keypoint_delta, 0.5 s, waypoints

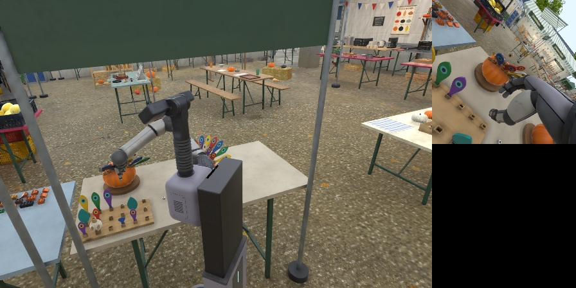R -533 693 1107, -11 99 8, -35 -12 93, 35, tips 12 15 104, 20 63 105, 5 63 105, -9 34 55. Base. Camera 936, -2 43 90, 100 5 0

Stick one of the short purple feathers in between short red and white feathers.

R555594405524496485526508477t500500500i500500500m500499500r500500500 B500500500
